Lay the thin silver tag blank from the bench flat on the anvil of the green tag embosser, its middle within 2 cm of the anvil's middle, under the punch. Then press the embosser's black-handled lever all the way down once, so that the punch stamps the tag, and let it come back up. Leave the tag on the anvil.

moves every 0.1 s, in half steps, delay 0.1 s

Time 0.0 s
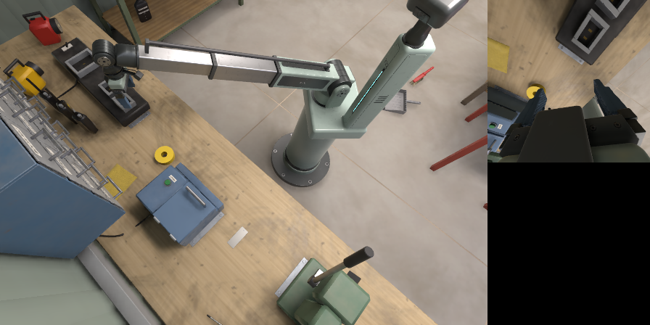C567 R390728414500600500497500600094e413679420

hold
R511502491500498502500
R528506477500494504496
R548510459499490508500
R565514445499488512493
R578514436499486512500
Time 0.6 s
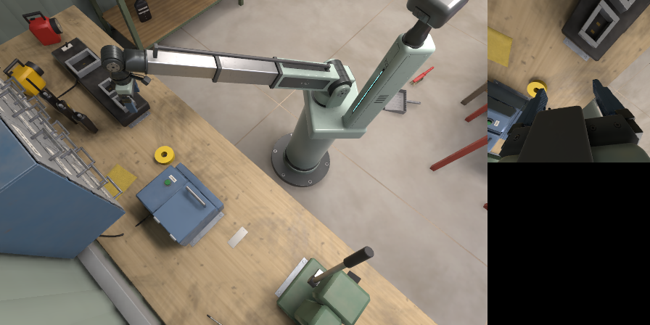C567 R397729408495600500492500600087e420680416

R580516434497484512497
R582516432497482514500
R580516432497484514500
R581514430497484512500
R582516432495484513495
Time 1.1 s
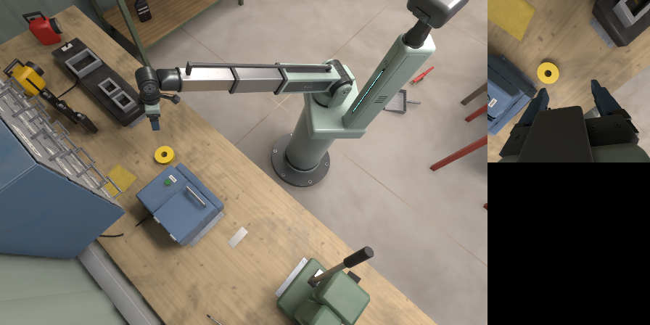C567 R419733390483598496477500597084e448685402

R582516432495484513500
R580516432495484513497
R580514432495484513500
R584516431495484511497
R583516429493484511500
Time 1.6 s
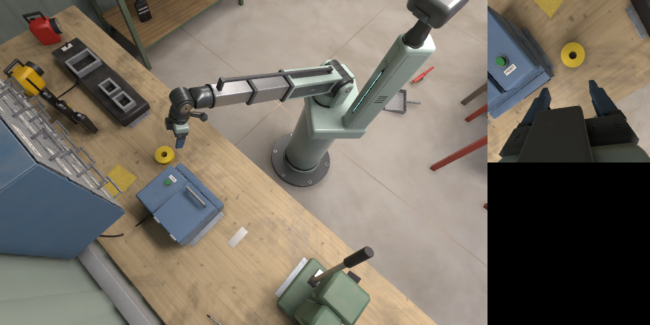C567 R441737371472595489463500593073e475691389

R581516430493484513500
R580516432493484513497
R581516430493482511495
R583514429493482511500
R582514432493484511497
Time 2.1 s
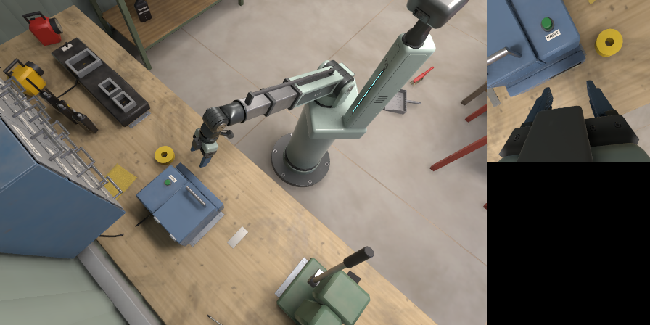C567 R464742352464591479449500586068e500698379

R582514432491484511500
R581514430491484511497
R579516430491484509500
R581518426491484509500
R575520422493486509500
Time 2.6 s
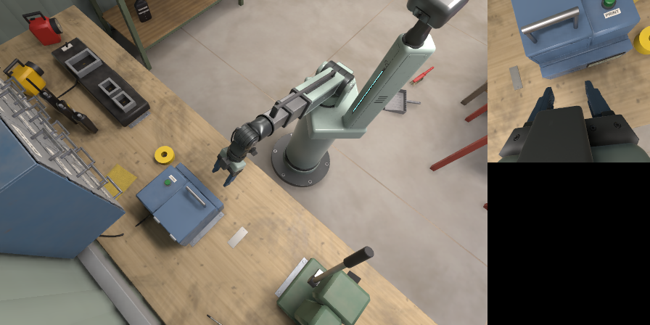C567 R486746332459585467436500577062e523705369

R570526419493488507497
R562530415492488505500
R558534412494490505500
R548536413496492504500
R540538414496494502500
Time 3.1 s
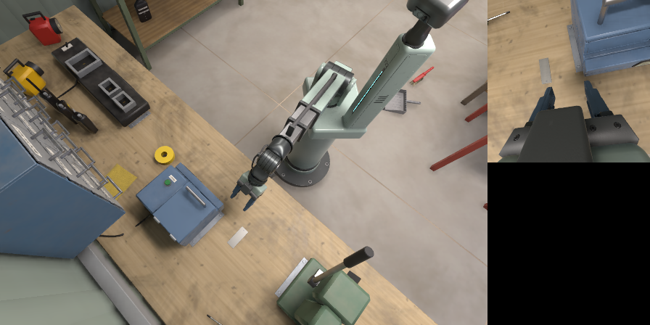C567 R504754309458580458429499570059e540714355

R531536425496496502500
R520528440
R512518463
R505508485
R502502498
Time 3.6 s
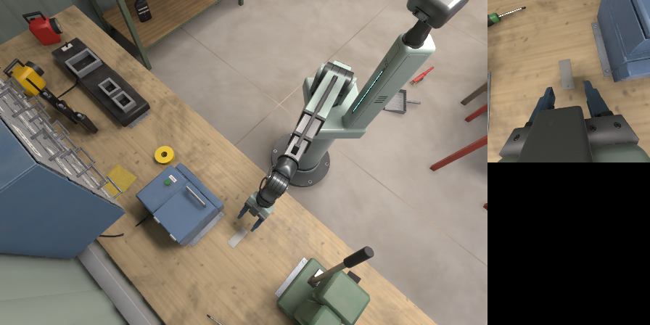C567 R510761293457579455427500569059e546722340

hold
R500500500500500500497
R495510494
R490526485
R486542477500500500494
R483548474500500500494
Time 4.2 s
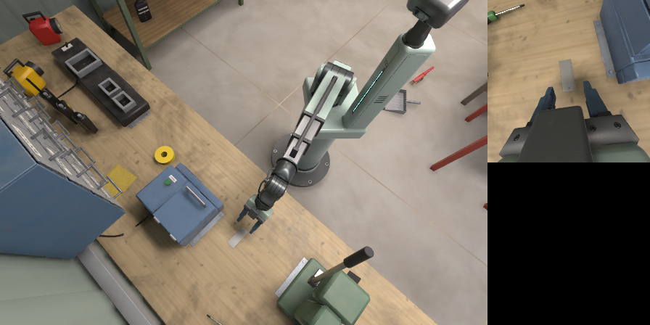C567 R508765291457579455427500569053e545724339

R486550477
R491544487
R498534496
R500522498
R500514500
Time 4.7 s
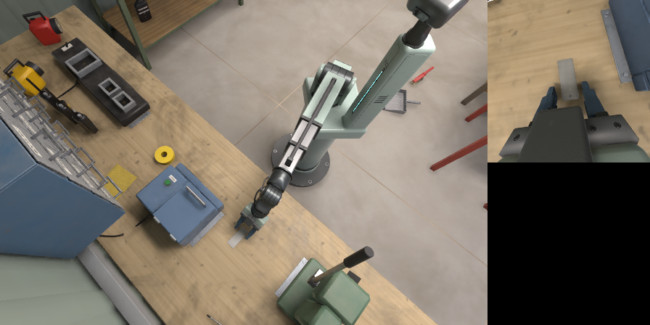C567 R506777287457579455427500569050e542734334

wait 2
R500504500500500500460
R500506500502500500460
R500506500502500498460
hold
R500504500500500500500
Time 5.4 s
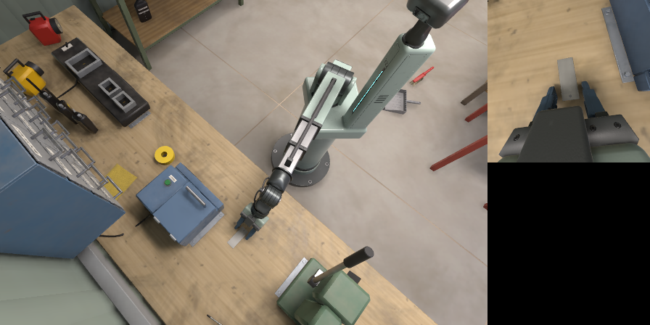C567 R506777287458579455427500569046e542735334

R500504500500500500460
R500506498500500500465
hold
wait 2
R500486500
R502466500
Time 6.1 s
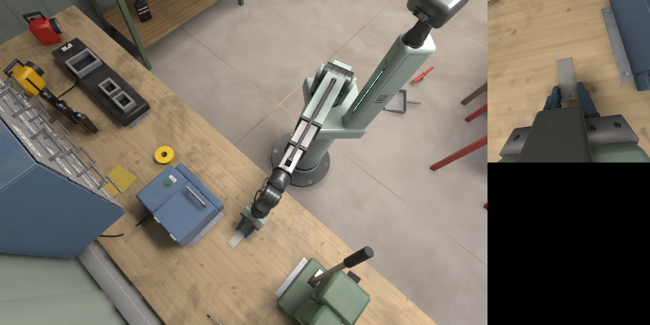C567 R506777287458579455427500569034e542735334

R514446499
R528436495
R554448495
R578466492
R596480491
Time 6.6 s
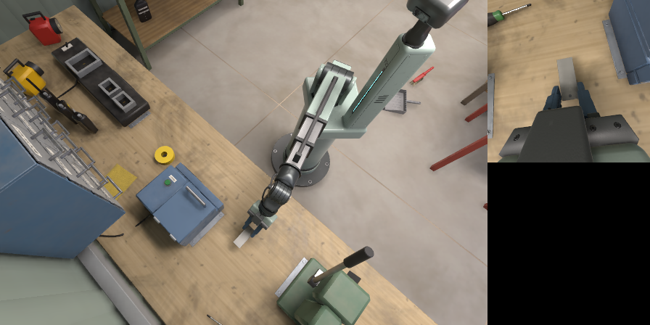C567 R515764286458579455427500569034e548724334

R598490490
R601494488
R597494488
R602494490
R598494490
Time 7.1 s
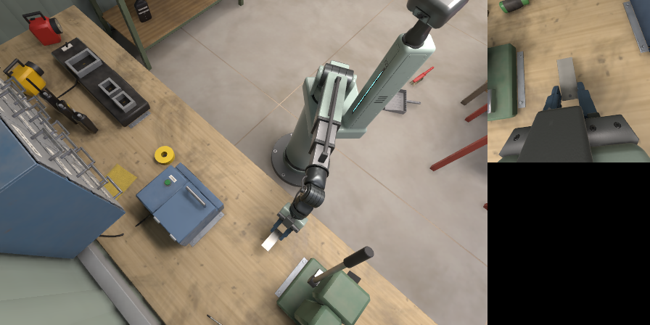C567 R542761283457578455427500569034e571722332

R589494489
R583494490
R566496493
R546498495
R524498498
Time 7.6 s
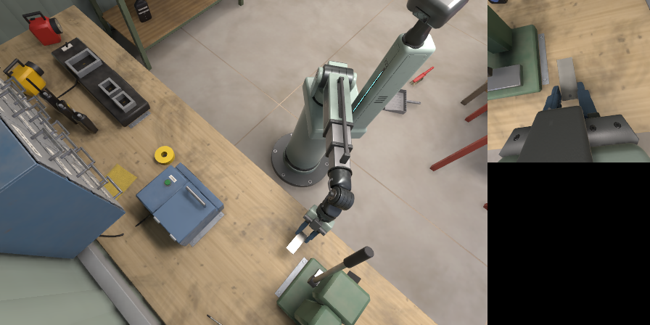C567 R563760281457578455427500569034e591720330

hold
hold
hold
R512502483
R525504463
R538506442
